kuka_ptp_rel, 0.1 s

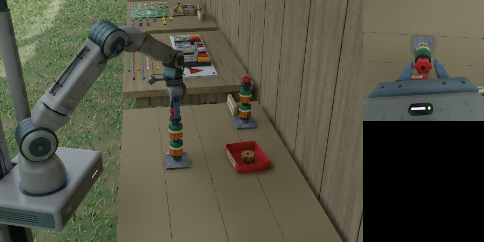R joints -41 39 23 86 -17 57 -139, 382 478 236, 0 1 -100, -45 89 1, 54. Torso joints 594. Base. Camera 787 -1048 1006, -21 86 -46, 97 23 -3

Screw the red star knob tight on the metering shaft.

PTP_REL {A1 0.98, A2 0.31, A3 1.60, A4 -0.01, A5 -1.15, A6 0.40, A7 -5.46}
